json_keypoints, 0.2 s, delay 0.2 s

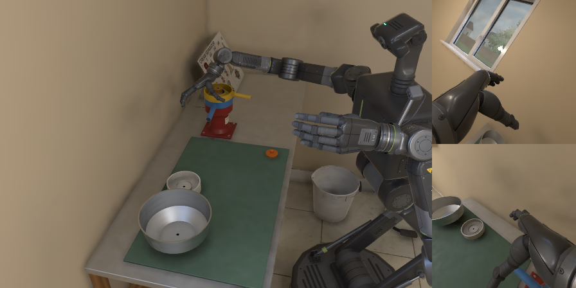R 586 -394 248, 0 57 -82, 100 0 0, 96, tips 15 -36 107, 21 130 107, 4 131 108, -12 131 105, -31 125 83. L 415 308 601, 66 -75 -10, -72 -59 -36, 96, tips 15 12 123, 21 -106 124, 4 -106 125, -13 -107 122, -28 -104 102. Base. Camera 718 999 1064, -10 -80 -59, -99 15 -3
{"right": {"points": [586.6, -462.4, 346.5, 528.4, -394.3, 247.8, 644.4, -394.7, 247.3], "thumb": [14.7, -36.3, 106.5], "index": [21.2, 129.8, 106.9], "middle": [4.2, 130.6, 108.2], "ring": [-12.5, 130.7, 104.7], "little": [-30.7, 125.0, 83.2]}, "left": {"points": [336.6, 398.1, 613.0, 373.5, 274.4, 579.8, 457.4, 342.5, 622.0], "thumb": [15.0, 12.0, 123.1], "index": [21.1, -105.6, 124.2], "middle": [4.0, -106.2, 125.3], "ring": [-12.6, -106.9, 121.5], "little": [-28.1, -104.4, 102.2]}, "base": [0.0, 0.0, 0.000]}

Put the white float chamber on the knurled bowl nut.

{"right": {"points": [634.0, -394.7, 295.4, 583.8, -313.5, 202.4, 699.2, -324.9, 202.5], "thumb": [15.0, -36.4, 106.3], "index": [21.1, 130.2, 106.6], "middle": [4.3, 130.3, 108.3], "ring": [-12.4, 130.2, 105.4], "little": [-30.5, 125.6, 83.6]}, "left": {"points": [336.8, 398.2, 613.0, 373.7, 274.5, 579.7, 457.6, 342.6, 622.1]}, "base": [-0.1, 0.0, 0.000]}
